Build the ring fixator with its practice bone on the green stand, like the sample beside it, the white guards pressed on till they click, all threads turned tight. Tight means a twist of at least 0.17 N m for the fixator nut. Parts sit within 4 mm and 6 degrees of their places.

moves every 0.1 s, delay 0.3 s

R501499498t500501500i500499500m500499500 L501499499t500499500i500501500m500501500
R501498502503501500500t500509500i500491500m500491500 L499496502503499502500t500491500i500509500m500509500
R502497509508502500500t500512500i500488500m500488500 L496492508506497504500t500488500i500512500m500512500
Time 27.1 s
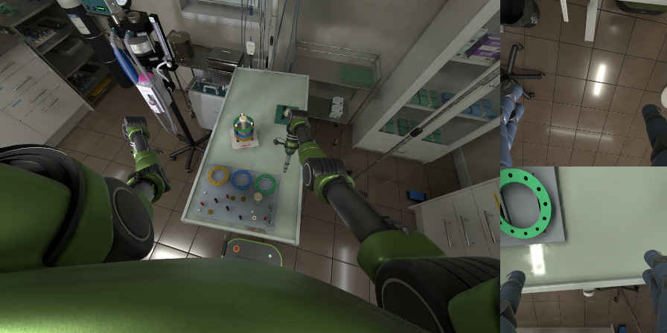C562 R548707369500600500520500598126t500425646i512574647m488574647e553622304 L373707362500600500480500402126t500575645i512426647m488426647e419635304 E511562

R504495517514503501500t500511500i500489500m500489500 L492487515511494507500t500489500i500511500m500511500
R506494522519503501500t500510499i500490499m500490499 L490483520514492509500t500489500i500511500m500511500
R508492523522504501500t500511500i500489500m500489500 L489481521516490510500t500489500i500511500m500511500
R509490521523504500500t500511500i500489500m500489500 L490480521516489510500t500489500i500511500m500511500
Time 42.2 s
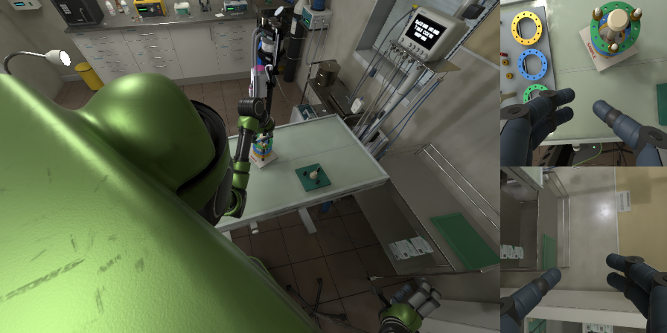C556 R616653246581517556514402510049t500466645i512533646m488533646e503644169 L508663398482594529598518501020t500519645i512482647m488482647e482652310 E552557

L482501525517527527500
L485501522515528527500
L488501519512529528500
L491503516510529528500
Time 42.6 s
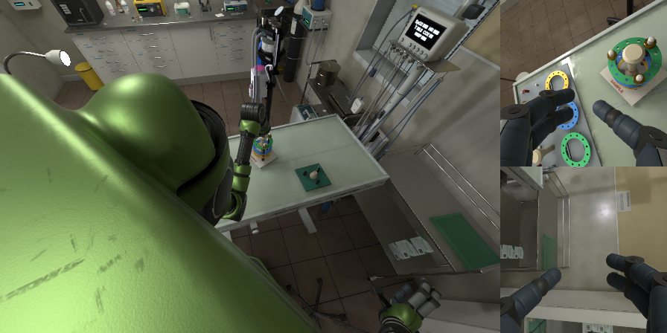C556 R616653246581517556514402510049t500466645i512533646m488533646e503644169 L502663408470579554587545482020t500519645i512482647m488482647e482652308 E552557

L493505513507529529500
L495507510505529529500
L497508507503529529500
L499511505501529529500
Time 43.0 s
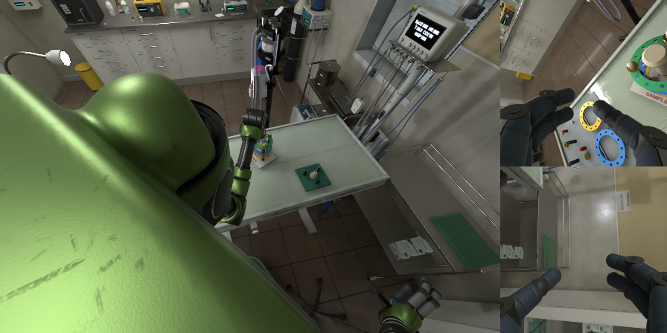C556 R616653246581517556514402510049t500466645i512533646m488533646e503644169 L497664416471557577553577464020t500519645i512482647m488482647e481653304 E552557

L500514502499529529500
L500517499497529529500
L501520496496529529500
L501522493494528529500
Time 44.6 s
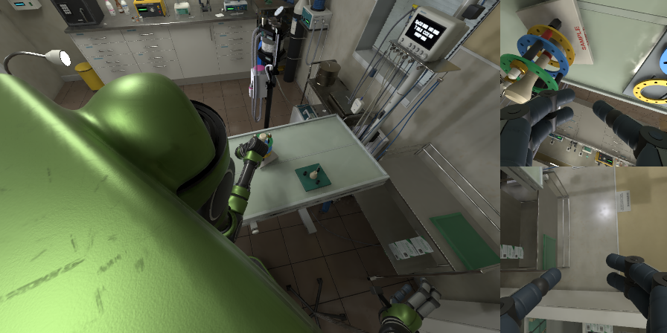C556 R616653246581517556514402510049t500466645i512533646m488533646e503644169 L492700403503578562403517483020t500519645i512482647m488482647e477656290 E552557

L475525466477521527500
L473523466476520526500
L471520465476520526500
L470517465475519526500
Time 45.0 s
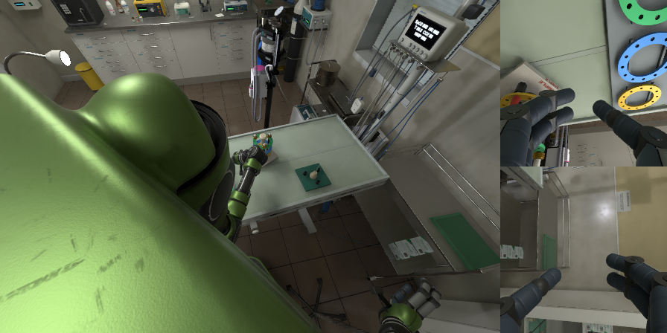C556 R616653246581517556514402510049t500466645i512533646m488533646e503644169 L485709393491590543401487507020t500519645i512482647m488482647e476656288 E552557

L469514465474518526500
L469510466474518526500
L469507466473517526500
L469504467473516527500
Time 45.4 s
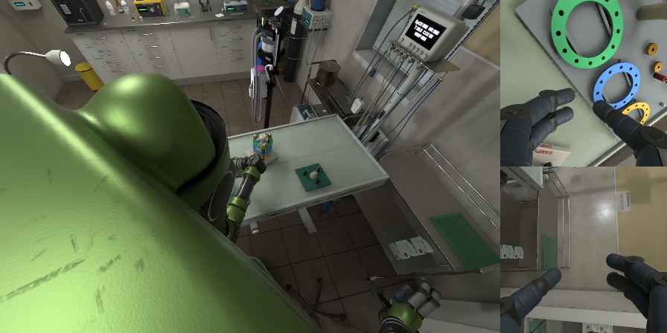C556 R616653246581517556514402510049t500466645i512533646m488533646e503644169 L474716380469593520415463537020t500519645i512482647m488482647e475656284 E552557

L470501469473515527500
L470498470473515527500
L472495472472515527500
L473493474472514527500
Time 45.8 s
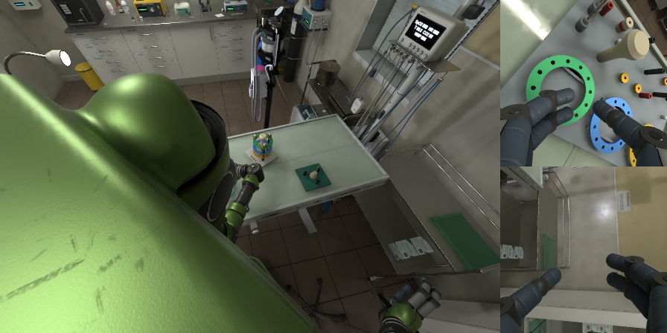C556 R616653246581517556514402510049t500466645i512533646m488533646e503644169 L462718368442581500439456566020t500519645i512482647m488482647e474656281 E552557

L475491475472513527500
L476489476472512527500
L479488478473512526500
L481488480474511525500
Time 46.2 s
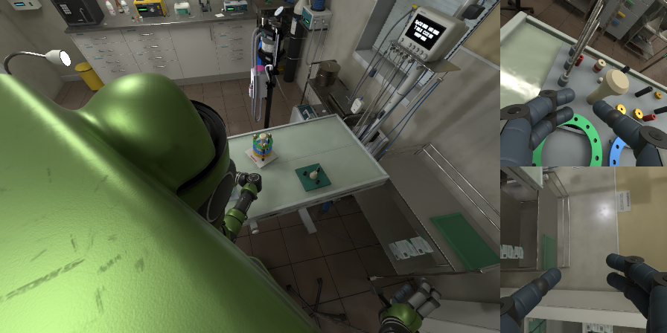C556 R616653246581517556514402510049t500466645i512533646m488533646e503644169 L452716359418556489466467588020t500519645i512482647m488482647e472656277 E552557

L485490484479509521500
L489493489484506516500
L494496493491503509500
L498498497496501504500
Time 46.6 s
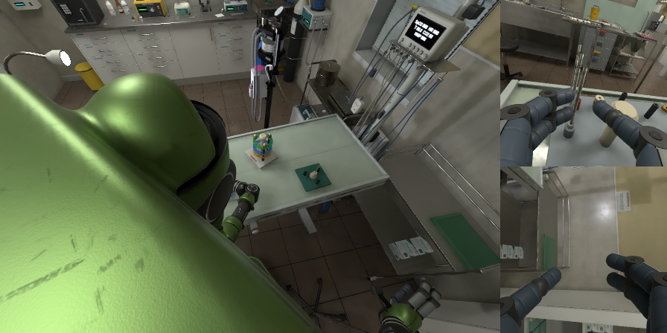C556 R616653246581517556514402510049t500466645i512533646m488533646e503644169 L444711351402520490488493599020t500519645i512482647m488482647e470656272 E552557

hold
L500500500
L500500500500500500500
L499500500
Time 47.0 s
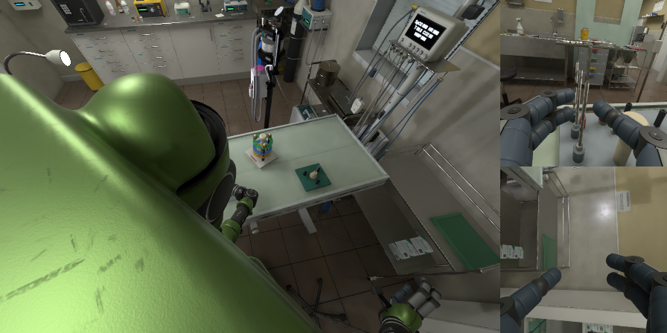C556 R616653246581517556514401510049t500466645i512533646m488533646e504644169 L442710349401511492491500600020t500519645i512482647m488482647e469656271 E552557

L495501500
L490503500500501500500
L486504500
L486503500
L486501499
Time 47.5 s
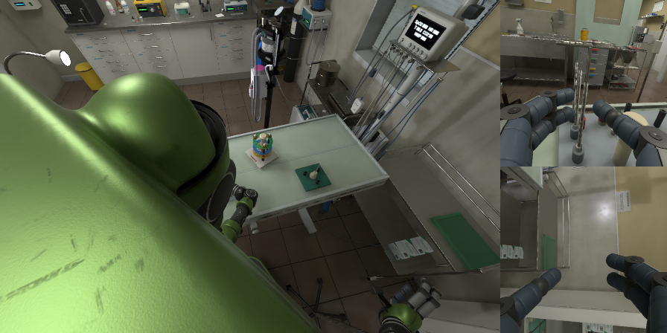C556 R616653246581517556514402510049t500466645i512533646m488533646e503644169 L441710349401510492492500600020t500519645i512482647m488482647e469656271 E552557

L488500499
L492500499
hold
hold
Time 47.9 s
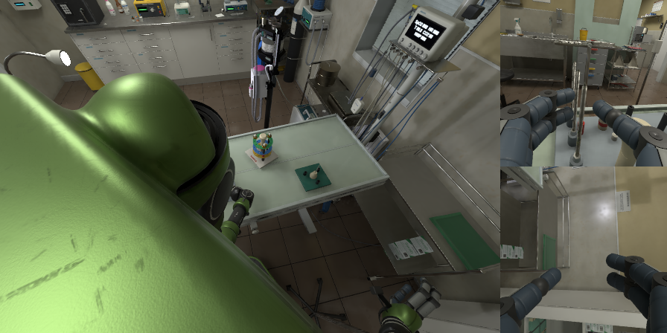C556 R616653246581517556514402510049t500466645i512533646m488533646e503644169 L436711349401511492492500600020t500519645i512482647m488482647e470655269 E552557

Lt500496500i500504500m500504500
Li500505500m500505500
Lt500496500i500505500m500505500
Lt500496500i500505500m500505500
Lt500496500i500505500m500505500
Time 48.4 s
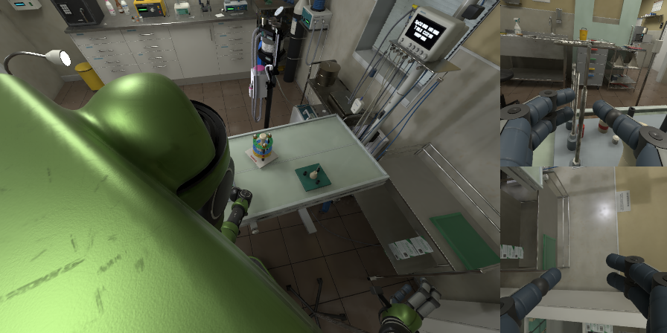C556 R616653246581517556514402510049t500466645i512533646m488533646e503644169 L435711349401511492492500600017t500517645i512483647m488483647e470655269 E552557

Lt500496500i500505500m500505500
Lt500496500i500505500m500505500
Lt500496500i500505500m500505500
Lt500499499i500501499m500501499
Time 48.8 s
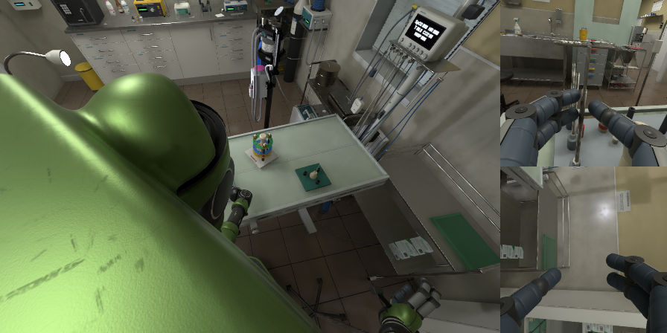C556 R616653246581517556514402510049t500466645i512533646m488533646e503644169 L435711349401511492492500600007t500513645i512489647m488489647e470655269 E552557

Lt500496498i500503498m500503498
Lt500494497i500504497m500505497
L500496499
L500492499
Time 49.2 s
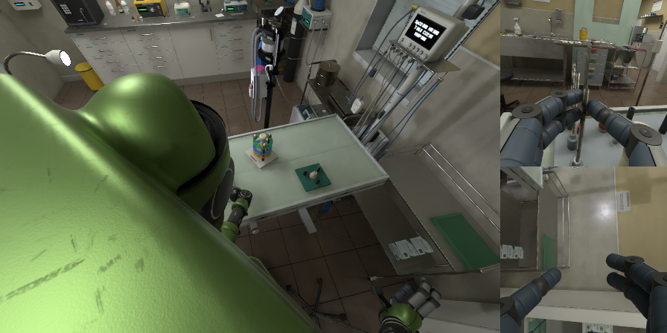C556 R616653246581517556514402510049t500466645i512533646m488533646e503644169 L435711349401511492492500600003t500511646i512492647m488491647e470655269 E552557

L500488500
L500488500
L500491500i500504499
hold
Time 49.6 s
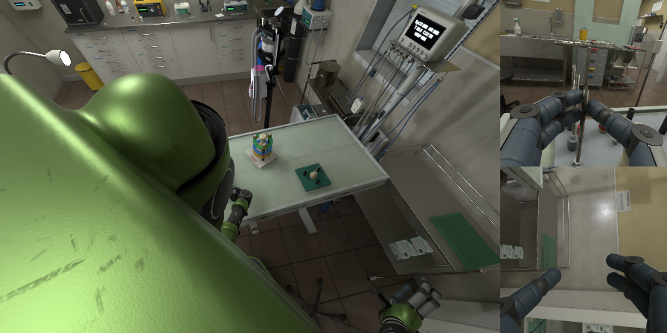C556 R616653246581517556514402510049t500466645i512533646m488533646e503644169 L435709349401511492492500600002t500510645i512492646m488492646e470655268 E552557

hold
hold
hold
hold
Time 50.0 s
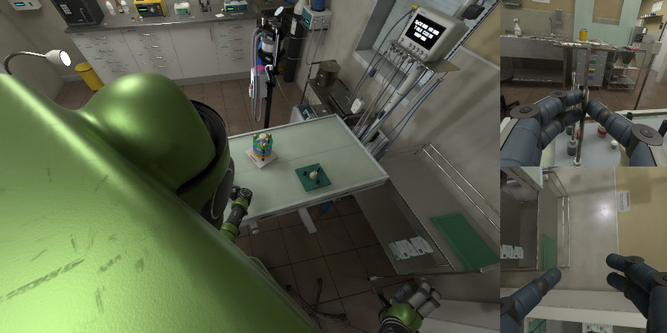C556 R616653246581517556514401510049t500466645i512533646m488533646e503644169 L435707349401511492492500600002t500510645i512492646m488492646e469655267 E552557

L500500500
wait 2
R500501500
R500504500e500505500 L500499500e499504498
R500509500e500510500 Le499509495
R500514499e500516500 Le498514492
R500518499e500519500 Le497517491
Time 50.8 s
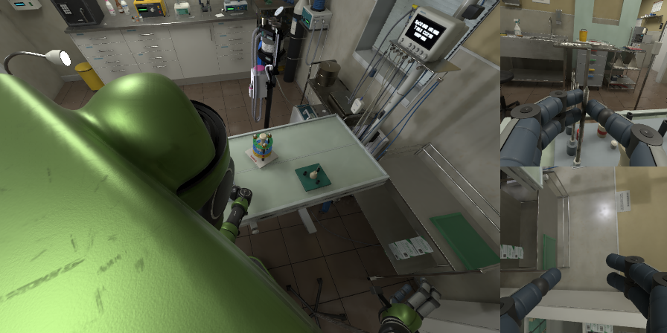C556 R616653246581517556514401510049t500466645i512533646m488533646e504644169 L435707349401511492492500600002t500510645i512492646m488492646e469655267 E552557

R500520499e500521500 Le497519490
R500521499e500522500 Le497520491
R500520500e500521500 Le497519492
R500518500e500519500 L500500500e498517493
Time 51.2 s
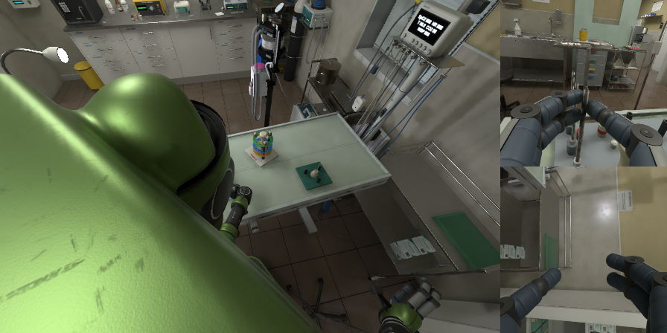C556 R616653246581517556514401510049t500466645i512533646m488533646e504644169 L435702350401511492492500600002t500510645i512492646m488492646e469654264 E552557

R500514500e500514500 L500500500e499513496
R500509499e500509500 Le499508498
hold
hold
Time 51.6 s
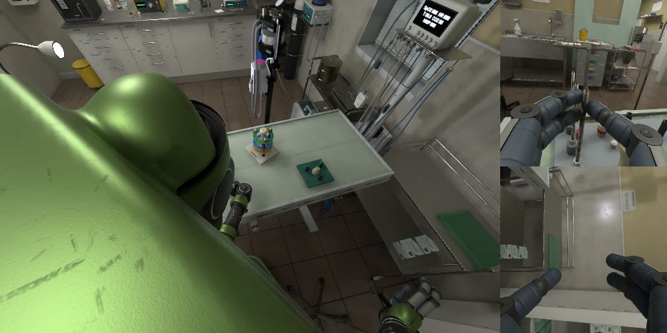C556 R616653246581517556514401510049t500466645i512533646m488533646e504644169 L435694350401511492492500600002t500510645i512492646m488492646e467654261 E552557

R499500500
hold
hold
hold
L500487500
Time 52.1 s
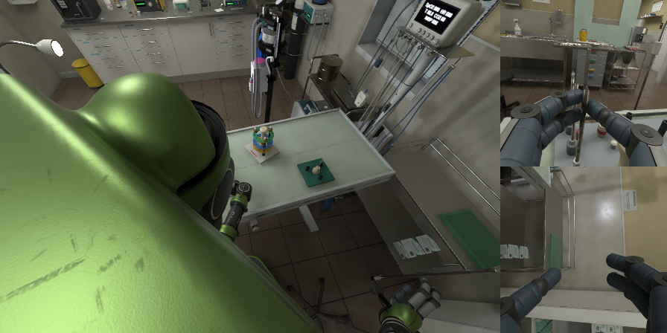C556 R616653246581517556514401510049t500466645i512533646m488533646e504644169 L435693350401511492492500600002t500510645i512492646m488492646e467654261 E552557

L501475501
L505468506503501495500
L511471512506501490500
L517483519509502485500
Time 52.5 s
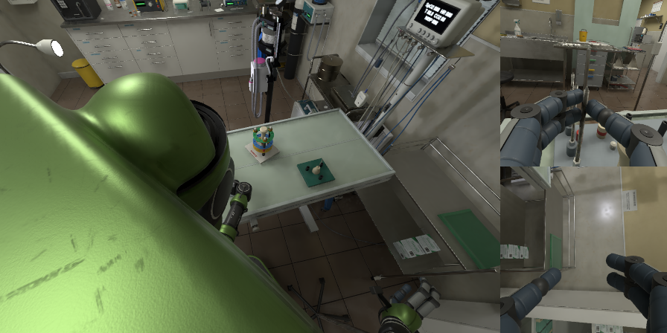C556 R616653246581517556514402510049t500466645i512533646m488533646e504644169 L435689350401511492492500600002t500510645i512492646m488492646e467653259 E552557

L520497523511502482500
L522508525511503481500
L523512526511503480500
L524512525511503480500
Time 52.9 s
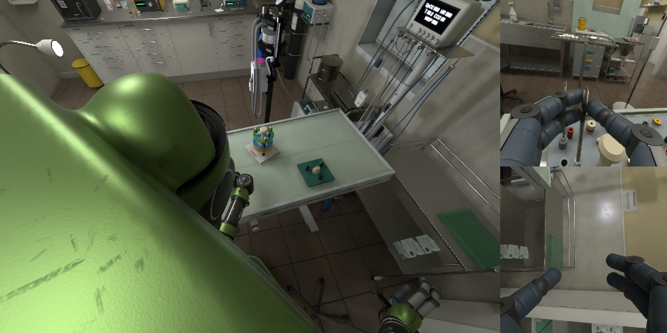C556 R616653246581517556514401510049t500466645i512533646m488533646e504644169 L439683354403524495494494600002t500510645i512492646m488492646e466653259 E552557

L525511525511503479500
L528510523511503479500
L530510523510503479500
L532509523510502479500
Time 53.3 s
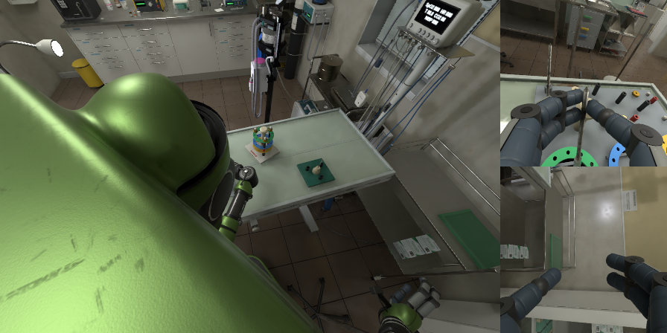C556 R616653246581517556514402510049t500466645i512533646m488533646e504644169 L449688364413549504494480598002t500510645i512492646m488492646e468654265 E552557

L533509523509502479500
L535508522509502479500
L536507521509503478500i500502499
L538505520508502478500i500502499m500505498
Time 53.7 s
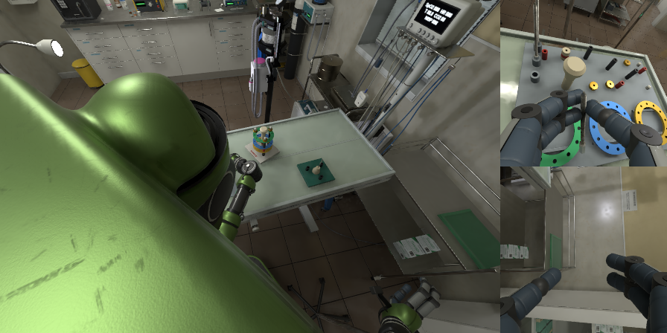C556 R616653246581517556514402510049t500466645i512533646m488533646e504644169 L459691372426566512491472596000t500509644i512493646m488492646e468655268 E552557

L540503520508502478500
L541502519507502478500
L542501518507502477500
L542499517506502477500
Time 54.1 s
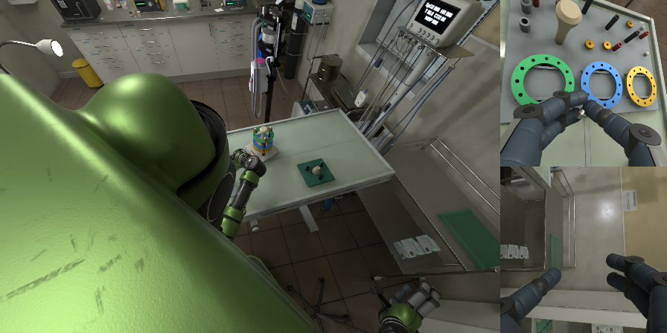C556 R616653246581517556514402510049t500466645i512533646m488533646e504644169 L474694381449583523484465592000t500508644i512496645m488492646e470656273 E552557

L543498516506502477500
L544496514505501477500
L545494513505501477500
L545492512504501477500
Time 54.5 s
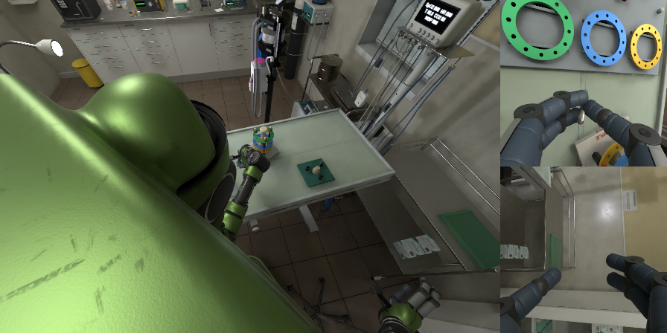C556 R616653246581517556514402510049t500466645i512533646m488533646e503644169 L488695386471591529477464590000t500508644i512496645m488492646e471656276 E552557

L546491511504501477500
L546489510503501477500t500498499i500500501
L546489508502501477500t500500501i500498501m500503499
L545487507502502477500t500501501
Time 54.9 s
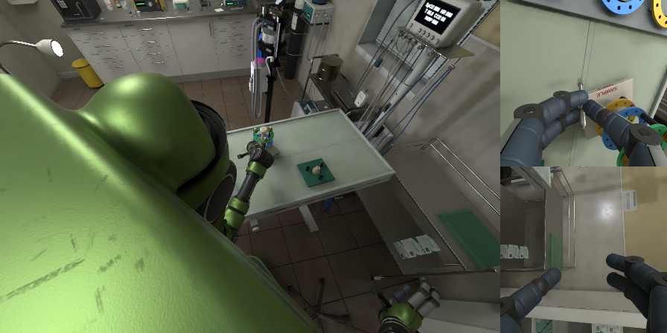C556 R616653246581517556514402510049t500466645i512533646m488533646e503644169 L507693392500594535467467589000t500508644i512496645m488492646e473656280 E552557

L545485506501501476500
L544483504501501476500t500499500
L544482503500501476500t500498499m500502500
L544481502500501477500i500501500m500501500
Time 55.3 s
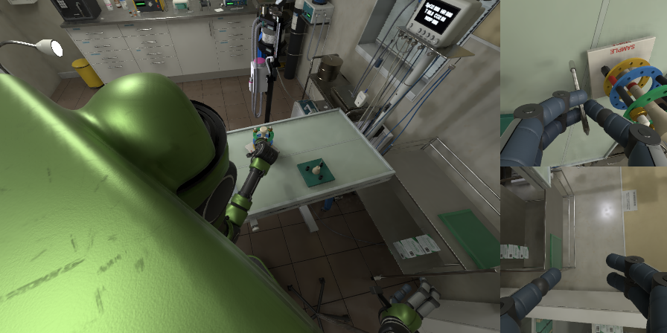C556 R616653246581517556514402510049t500466645i512533646m488533646e503644169 L524688394527589537461475589000t500509645i512495646m488493646e475656284 E552557

L543480501499501477500
L542479500498501477500m500502499
L540478499497501476500
L539477498496501476500
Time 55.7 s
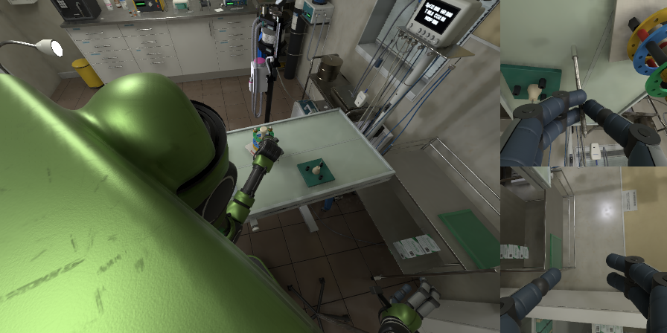C556 R616653246581517556514402510049t500466645i512533646m488533646e503644169 L540682395551578536456488589000t500508645i512495646m488493646e477656286 E552557

L537476497496501477500
L536475497495501477500
L535474496495501477500
L534474495494501477500m500503499
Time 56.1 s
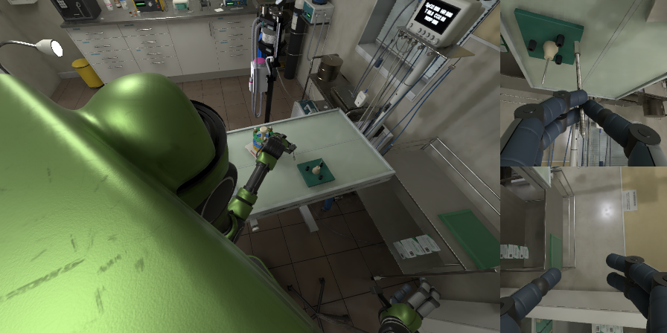C556 R616653246581517556514402510049t500466645i512533646m488533646e503644169 L555674395571562532456505590000t500508644i512496646m488493646e479656289 E552557

L532474494493500478500t500498500i500501500
L530474495492500478500m500504499
L529474494492501478500
L527474494492501478500t500497499m500505498
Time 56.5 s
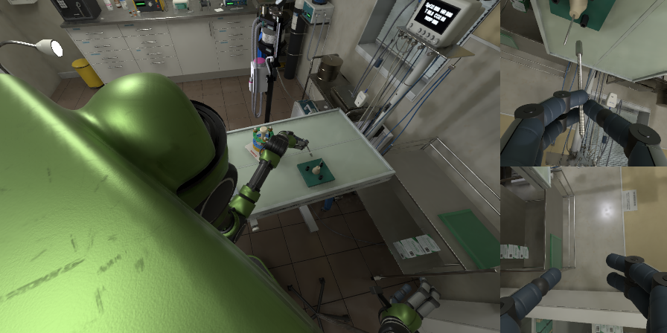C556 R616653246581517556514402510049t500466645i512533646m488533646e503644169 L568664393586543528460523589000t500508645i512496646m488493646e481656292 E552557

L526474494491501479500i500501500
L523474494490501479500
L522475495490501479500
L520476495489501479500
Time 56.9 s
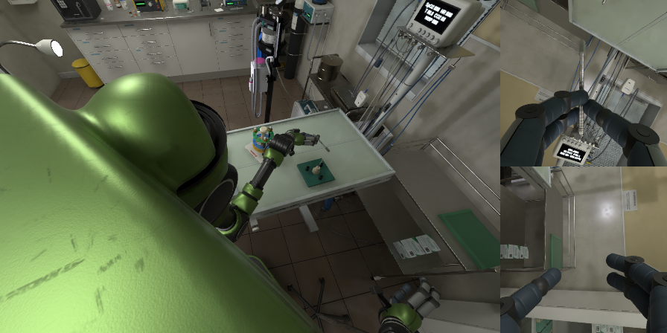C556 R616653246581517556514402510049t500466645i512533646m488533646e503644169 L577656392594524524468539586000t500508645i512496646m488493647e482655294 E552557

L519476495488500480500
L517476495488500480500
L516478495488501481500
L515480496487501481500
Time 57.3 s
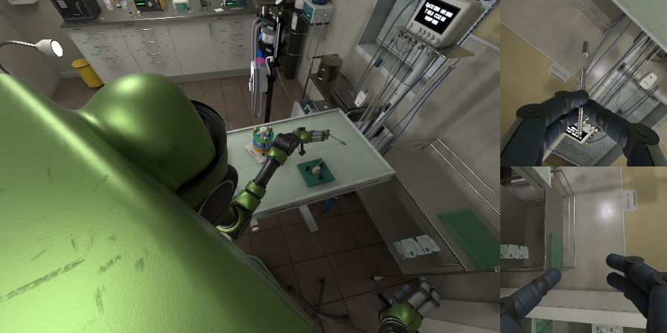C556 R616653246581517556514402510049t500466645i512533646m488533646e503644169 L585647390598503521481557580000t500508645i512497646m488494647e484655296 E552557

L513480496487501481500
L512481497486501481500
L511482498486501482500
L510484499485501482500
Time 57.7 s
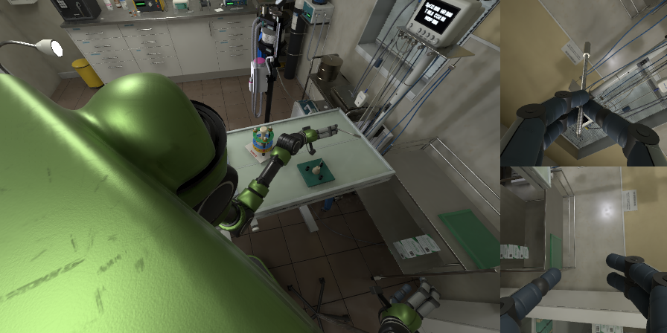C556 R616653246581517556514402510049t500466645i512533646m488533646e503644169 L592639389596481522499573568000t500507645i512497646m488493647e486654298 E552557

L509485500485501483500
L508488500484501483500t500497499
L507489501484501483500t500498499m500501500
L507491501483500484500t500499500
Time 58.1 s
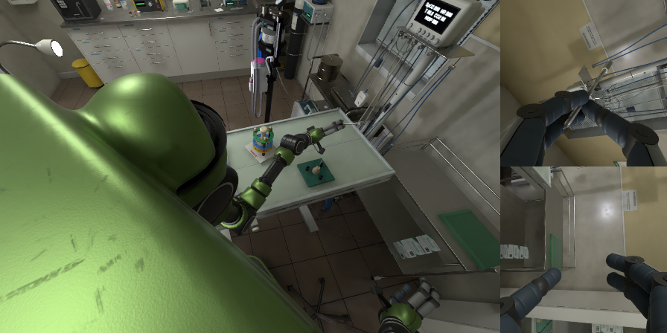C556 R616653246581517556514402510049t500466645i512533646m488533646e503644168 L595633389590465526516583554000t500507645i512497646m488496645e488654299 E552557

L506492502483500485500m500501500
L505494503483500485500t500498499m500502499
L505496503483501485500t500497499i500502499m500503499
L504498504482501485500t500496498
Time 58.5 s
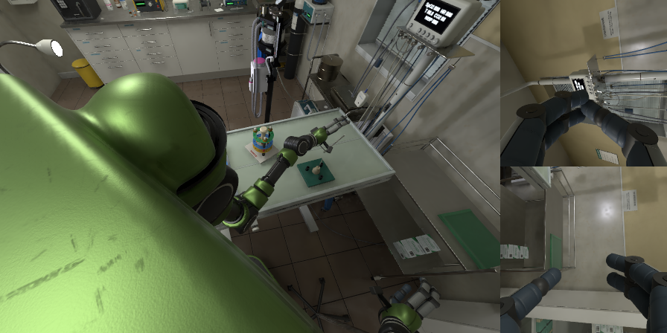C556 R616653246581517556514402510049t500466645i512533646m488533646e503644168 L598629389583455533531587538000t500506644i512497646m488496646e489653300 E552557

L504499504482500485500i500503499m500503499
L504501504482500486500t500496498m500503499
L504502504482500486500t500499500i500501500m500501500
L504505505481501487500
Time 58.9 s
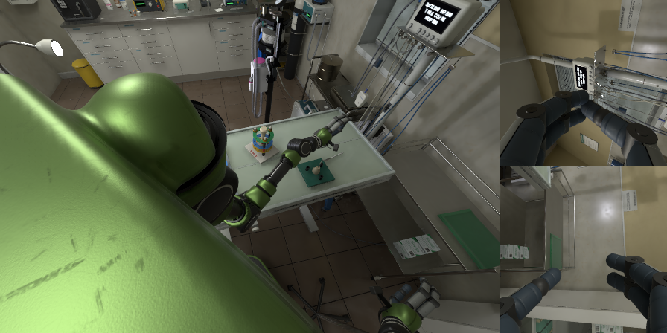C556 R615653246581517556514402510049t500466645i512533646m488533646e503644168 L600628392574449545549585516000t500505644i512497646m488496646e492653301 E552557

L503506505481500487500
L503508505481500488500
L503508504483500489500
L502505503489500493500
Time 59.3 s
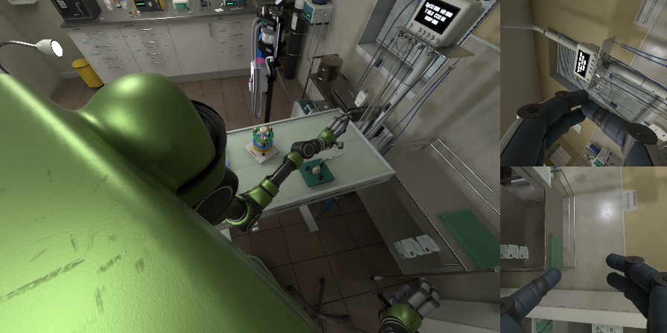C556 R615653246581517556514402510049t500466645i512533646m488533646e503644169 L601629394566449555561579500000t500506645i512497646m488496646e493652301 E552557

L500503501
L499500500499500499500
hold
hold
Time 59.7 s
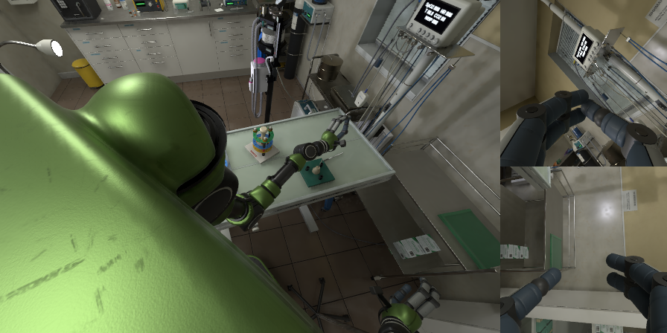C556 R615653246581517556514402510049t500466645i512533646m488533646e503644168 L602632395560453564570570486000t500506645i512497646m488496646e494652302 E552557

L499498499500500500500
hold
hold
hold
Lt500502501i500498501m500498501
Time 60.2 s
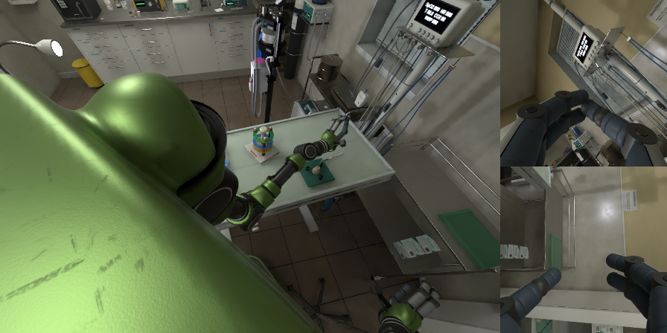C556 R615653246581517556514402510049t500466645i512533646m488533646e503644168 L602632395560453564570570486000t500506645i512497646m488496646e494652302 E552557

Lt500515505i500481506m500484506
Lt500542507i500457506m500459506
Lt500554504i500442502m500445502
Lt500548499m500447497
Lt500531495m500466495
